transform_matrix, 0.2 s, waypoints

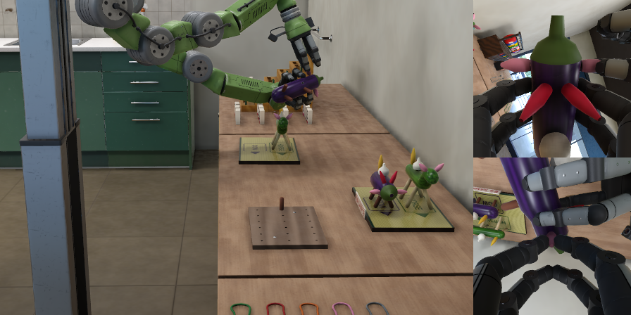R 654 120 350, 40 -14 -91, -6 98 -17, 3, tips 19 -9 146, 18 9 147, -18 5 145, -18 -4 145. L 619 96 285, 18 -94 28, -36 20 91, 39, tips 18 29 147, 18 -25 145, -18 -27 145, -18 32 147. Base. Camera 357 -1936 646, 3 96 -27, 100 -3 0
right matrix: -0.916 -0.056 0.398 0.654 -0.120 0.983 -0.139 0.120 -0.384 -0.175 -0.907 0.350; gripper: 0.003; thumb: 0.019 -0.009 0.146; index: 0.018 0.009 0.147; middle: -0.018 0.005 0.145; ring: -0.018 -0.004 0.145
left matrix: 0.914 -0.362 0.185 0.619 0.271 0.202 -0.941 0.096 0.303 0.910 0.283 0.285; gripper: 0.039; thumb: 0.018 0.029 0.147; index: 0.018 -0.025 0.145; middle: -0.018 -0.027 0.145; ring: -0.018 0.032 0.147
base: 0.000 0.000 0.000

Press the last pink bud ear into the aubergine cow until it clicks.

right matrix: -0.915 -0.055 0.399 0.659 -0.120 0.983 -0.140 0.117 -0.384 -0.176 -0.906 0.336; gripper: 0.000; thumb: 0.019 0.014 0.133; index: 0.018 -0.024 0.126; middle: -0.018 -0.025 0.126; ring: -0.018 0.025 0.126
left matrix: 0.911 -0.368 0.184 0.619 0.271 0.201 -0.941 0.096 0.309 0.908 0.283 0.287; gripper: 0.024; thumb: 0.017 0.006 0.140; index: 0.020 0.008 0.130; middle: -0.016 0.006 0.130; ring: -0.016 -0.004 0.135
